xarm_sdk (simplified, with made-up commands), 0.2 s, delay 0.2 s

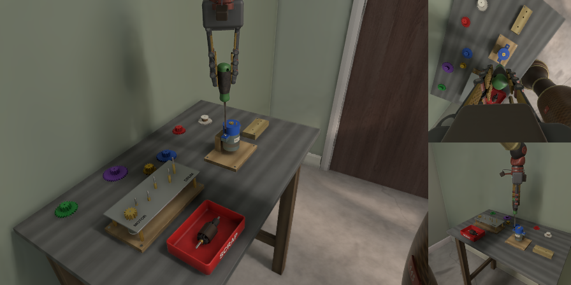R 638 -297 266, 0 0 -100, -96 -29 0, 32. Camera 440 419 550, 26 -80 -55, -96 -29 -3
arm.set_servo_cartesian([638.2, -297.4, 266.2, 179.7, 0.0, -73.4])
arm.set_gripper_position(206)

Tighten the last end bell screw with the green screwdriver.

arm.set_servo_cartesian([640.1, -294.6, 266.3, 179.8, 0.1, -19.5])
arm.set_gripper_position(2)
